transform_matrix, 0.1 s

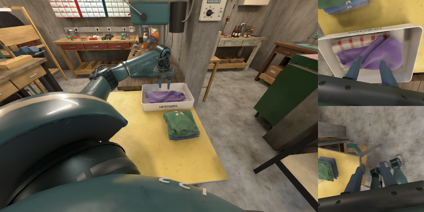R 341 -211 1018, 23 29 -93, -35 -87 -36, 42. L 538 454 983, 15 5 -99, -48 88 -3, 43. Base. Head 45 41. Camera 89 59 1341, 54 53 -66, 70 -71 0
right matrix: 0.911 -0.345 0.227 0.341 -0.402 -0.867 0.295 -0.211 0.095 -0.359 -0.928 1.018; gripper: 0.042
left matrix: -0.865 -0.479 0.149 0.538 -0.477 0.877 0.050 0.454 -0.154 -0.028 -0.988 0.983; gripper: 0.043
base: 0.000 0.000 0.000
head: 0.779 0.720

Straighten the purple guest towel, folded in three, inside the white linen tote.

right matrix: 0.911 -0.345 0.227 0.341 -0.402 -0.867 0.294 -0.211 0.095 -0.359 -0.928 1.019
left matrix: -0.911 -0.376 0.166 0.531 -0.374 0.926 0.044 0.452 -0.171 -0.022 -0.985 0.966
base: 0.000 0.000 -0.001
